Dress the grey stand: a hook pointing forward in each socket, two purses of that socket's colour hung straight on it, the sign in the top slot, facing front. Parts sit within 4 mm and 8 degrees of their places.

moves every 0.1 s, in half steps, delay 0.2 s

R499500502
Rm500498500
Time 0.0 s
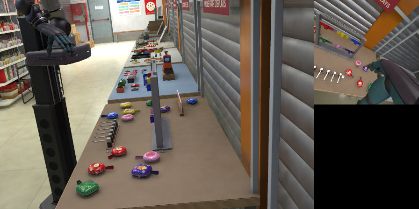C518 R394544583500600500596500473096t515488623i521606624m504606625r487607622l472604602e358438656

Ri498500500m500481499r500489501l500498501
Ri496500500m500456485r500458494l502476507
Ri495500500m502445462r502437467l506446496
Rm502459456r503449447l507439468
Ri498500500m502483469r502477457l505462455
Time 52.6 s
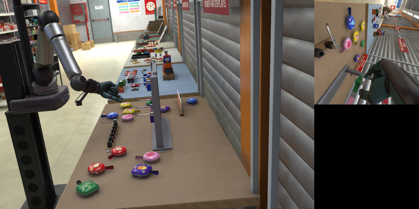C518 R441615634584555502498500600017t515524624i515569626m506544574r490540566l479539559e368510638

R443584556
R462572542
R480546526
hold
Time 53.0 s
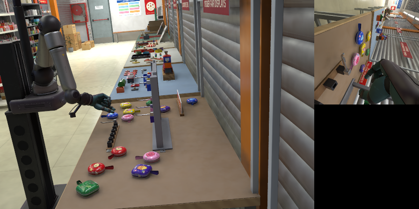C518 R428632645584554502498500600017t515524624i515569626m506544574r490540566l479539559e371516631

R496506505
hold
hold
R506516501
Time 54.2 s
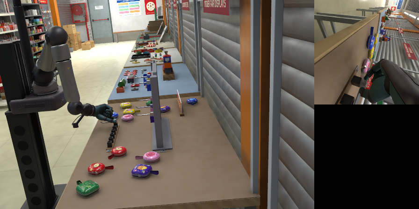C518 R429647649584555502497500600010t515529624i516563626m506544574r490540566l479539559e379528623

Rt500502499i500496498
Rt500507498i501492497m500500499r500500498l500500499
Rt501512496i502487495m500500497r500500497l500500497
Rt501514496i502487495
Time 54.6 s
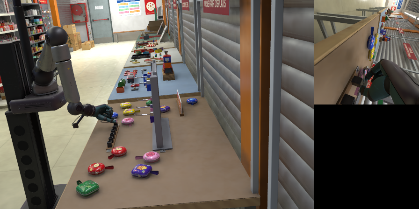C518 R429647649584555502497500600006t515531625i516559627m506544574r490540566l479539559e380528623

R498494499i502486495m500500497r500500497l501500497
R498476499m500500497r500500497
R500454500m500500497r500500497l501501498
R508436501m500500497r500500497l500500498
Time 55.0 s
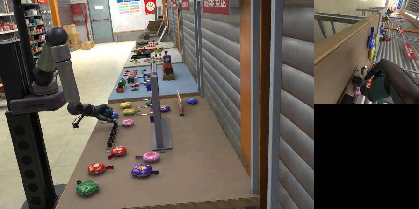C518 R429647649584555502497500600004t515532624i516558626m506544571r490540563l479539556e380528623

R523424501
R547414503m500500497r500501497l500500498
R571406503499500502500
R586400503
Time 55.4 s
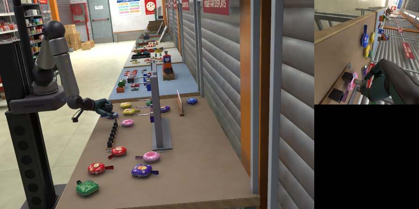C518 R430637649584555502498500600004t515532624i516557626m506544568r490540560l479540554e376520629

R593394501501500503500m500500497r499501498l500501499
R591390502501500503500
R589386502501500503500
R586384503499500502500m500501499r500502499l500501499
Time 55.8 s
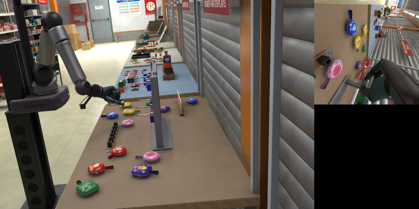C518 R444620649583556502497500600004t515532624i516557626m507544565r490541557l479540552e371510641

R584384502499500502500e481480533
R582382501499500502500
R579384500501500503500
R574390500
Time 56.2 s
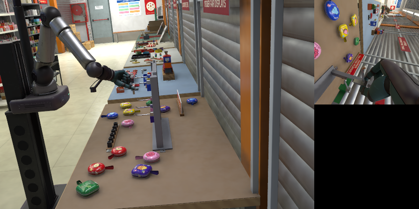C518 R460601649582558503497500600005t515532624i516557626m507545563r490543556l478542551e368505650

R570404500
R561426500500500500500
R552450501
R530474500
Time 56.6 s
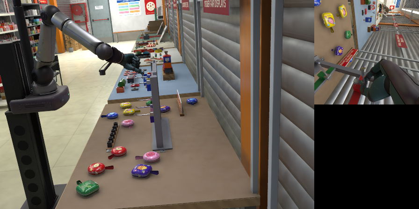C518 R474581649581559503497500600005t515532624i516557626m507545563r490543556l478542551e368504653

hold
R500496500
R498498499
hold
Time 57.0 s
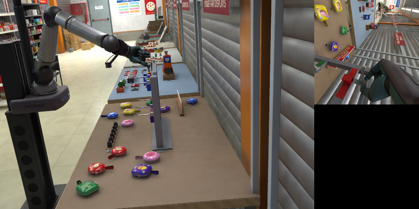C518 R481575649580559503497500600005t515532624i516558626m507545563r490543556l478542551e370505654

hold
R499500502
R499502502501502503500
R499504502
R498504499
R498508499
